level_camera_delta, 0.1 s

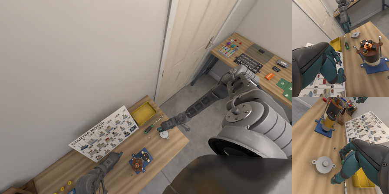R 153 914 158, -2 100 5, -95 -1 -33, 85, tips 15 -3 125, 24 97 127, 6 98 125, -10 40 66. L -178 797 -53, 0 100 1, -57 0 -82, 13, tips 17 -27 106, 18 -67 108, 6 -44 74, -10 -40 66. Base. Camera 1026, 0 90 43, 100 0 0

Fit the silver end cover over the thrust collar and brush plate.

R499519483502484501501t500498500i500503498m500500500r500500500 L448499515500487500501t500500500i500500500m500500500r500500499 B500500500
